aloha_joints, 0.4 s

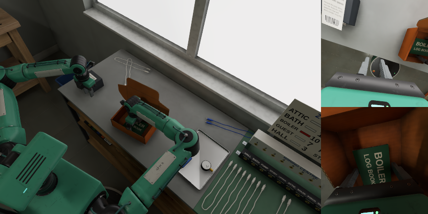R joints 96 17 -104 95 95 -78 -11, 567 -5 815, 0 0 -100, 100 -5 0, 101. L joints 109 54 -95 109 104 -96 52, 535 272 982, -1 0 -100, -5 -100 0, 32. Torso joints 506. Base. Camera 46 -413 1888, 54 26 -80, 47 -88 4
[1.911, 0.944, -1.661, 1.908, 1.821, -1.682, 0.914, 0.29, 1.684, 0.304, -1.817, 1.652, 1.660, -1.354, -0.194, 0.92, 0.506, 0.000, 0.000, 0.000]

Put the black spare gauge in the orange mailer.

[1.911, 0.944, -1.661, 1.908, 1.821, -1.682, 0.914, 0.29, 1.731, 0.314, -1.771, 1.660, 1.708, -1.411, -0.199, 0.92, 0.506, 0.000, 0.000, 0.000]
